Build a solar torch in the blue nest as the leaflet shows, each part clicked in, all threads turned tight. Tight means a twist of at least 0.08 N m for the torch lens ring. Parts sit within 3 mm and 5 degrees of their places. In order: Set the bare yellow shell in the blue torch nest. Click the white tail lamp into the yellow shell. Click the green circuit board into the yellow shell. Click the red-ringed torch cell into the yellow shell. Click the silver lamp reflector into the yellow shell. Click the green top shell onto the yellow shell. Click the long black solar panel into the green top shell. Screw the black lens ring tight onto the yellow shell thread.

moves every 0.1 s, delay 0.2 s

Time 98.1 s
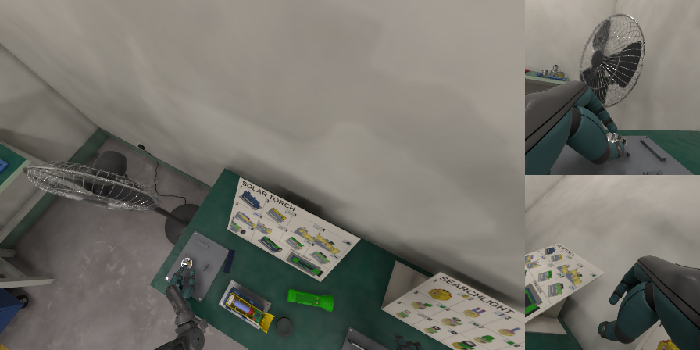C569 R594699198482564575476424560017t515524624i515569625m506544575r490540566e623602168 L428736244517551584580542458007t515469624i516437625m506456574r490460566e410641187 E506569

L502507504499500500500
L502510507
L500511507
L499509506
L499507504
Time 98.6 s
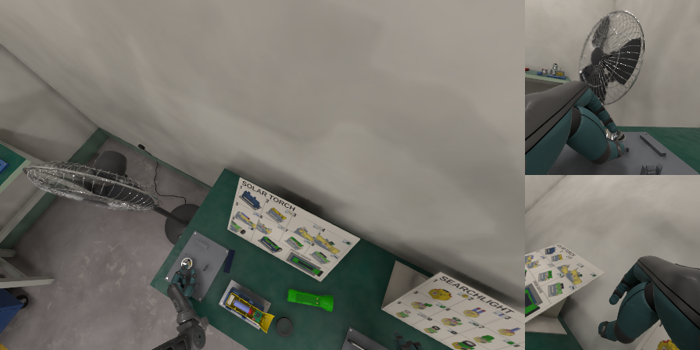C569 R594699198482564574476424560017t515524624i515569625m506544575r490540566e623602168 L428739246517552584580542458007t515469624i516437625m506456574r490460566e413643189 E506569

L499504502
L500502501
hold
Lt500495500i500504500
hold
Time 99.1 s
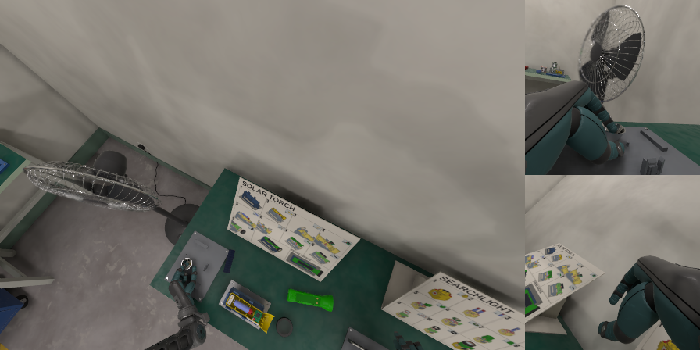C569 R594699198482564574476424560017t515524624i515569625m506544575r490540566e623602168 L428742248517552584580542458007t515469624i516437625m506456574r490460566e417645192 E506569

Lt500495500i501505500
Lt500496500i501505500
Lt500496500i501505500
Lt499496500i500505500
Lt499496500i500505500
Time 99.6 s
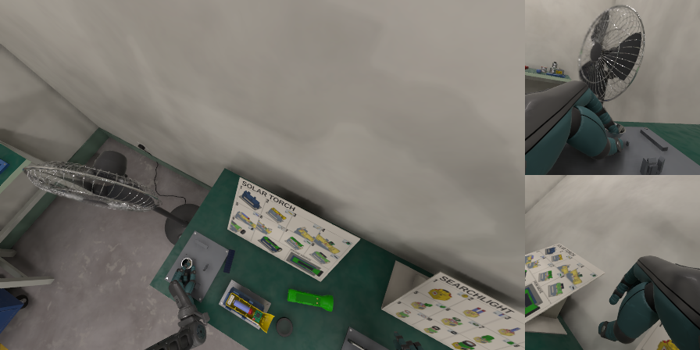C569 R594699198482564574476424560017t515524624i515569625m506544575r490540566e623602168 L428742248517552584580542458000t515463624i516443626m506456574r490460566e417645192 E506569

Lt500499499i500502499
Lt501495498i501506498m500500499r500500499
Lt501493497i501508496m500500497r500500497
Lt501490497i501504498
Lm500500497r500500497
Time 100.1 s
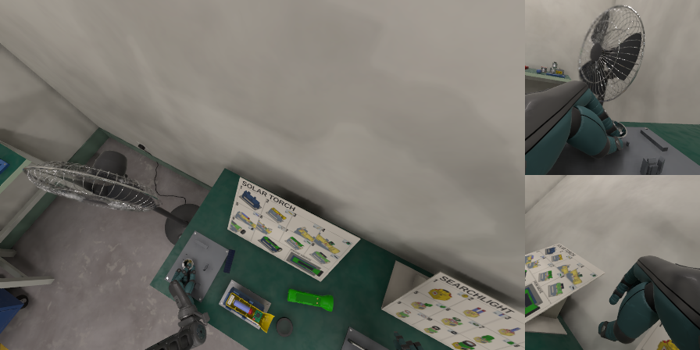C569 R594699198482564574476424560017t515524624i515569625m506544575r490540566e623602168 L428742248517552584580542458000t515463625i517448626m506456574r490460565e417645192 E506569

Lt501493498m500500497r500500497
Lt501495498i501507497m500500497
Li501508497m500500497r500500497
L500499500
L500495500m500500497r500499498
